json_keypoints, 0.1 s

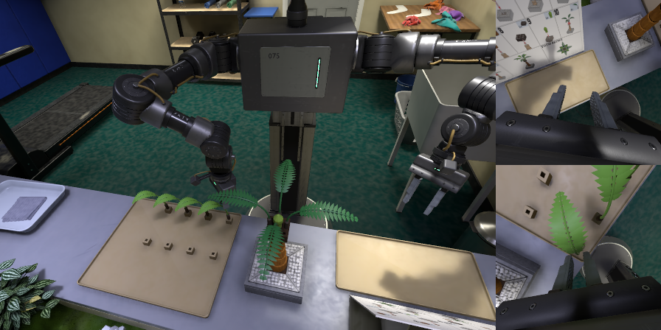R 405 -211 121, 4 -5 -100, -76 -65 0, 18. L 473 346 272, 32 -27 -91, -64 -77 0, 43. Base. Camera 993 24 845, -73 -17 -66, -17 98 -7
{"right": {"points": [400.1, -205.5, 240.5, 419.7, -198.8, 120.8, 390.6, -223.7, 120.7]}, "left": {"points": [434.1, 378.4, 381.1, 452.8, 321.2, 272.6, 493.3, 370.0, 272.4]}, "base": [0.0, 0.0, 0.000]}

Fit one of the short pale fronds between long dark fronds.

{"right": {"points": [399.7, -206.1, 205.6, 419.7, -199.2, 86.0, 390.6, -224.1, 85.8]}, "left": {"points": [434.3, 378.0, 381.6, 453.0, 320.8, 273.0, 493.5, 369.6, 272.8]}}
